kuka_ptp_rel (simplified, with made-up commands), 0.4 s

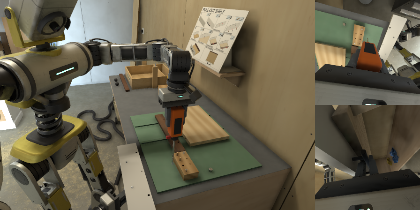R joints 43 35 -114 77 51 51 87, 354 -26 791, 36 93 -1, 0 0 -100, 11. L joints 93 26 -84 90 92 -98 13, 470 87 1064, 0 0 -100, -78 -63 0, 42. Torso joints 465. Base. Camera 615 -460 1431, -32 82 -48, 93 37 2

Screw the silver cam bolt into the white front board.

R: PTP_REL {A1 0.08, A2 0.11, A3 0.02, A4 0.24, A5 0.03, A6 -0.12, A7 -0.05}
R: GRIP(0.0)
L: PTP_REL {A1 0.35, A2 -0.54, A3 -0.55, A4 10.11, A5 1.37, A6 0.97, A7 11.16}
L: GRIP(31.9)
SET_torso({t1 -0.8})
